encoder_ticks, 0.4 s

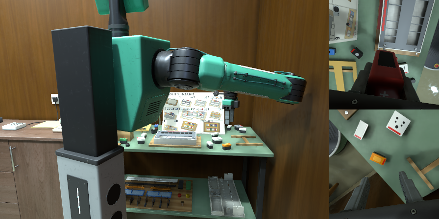R joints 71 52 -76 101 78 -91 -34, 589 -295 158, -1 0 -100, 99 -14 -1, 52. L joints 93 35 -93 101 92 -89 -7, 581 133 241, 0 0 -100, -96 -29 0, 42. Torso joints 667. Base. Camera -608 -531 459, 87 46 -20, 46 -89 -2
2858,2637,1180,3193,2941,1010,1658,52,3102,2447,994,3201,3090,1041,1968,42,667,0,0,2048

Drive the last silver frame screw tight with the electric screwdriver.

2858,2637,1180,3193,2941,1010,1658,52,3087,2451,988,3205,3076,1052,1969,25,667,0,0,2048
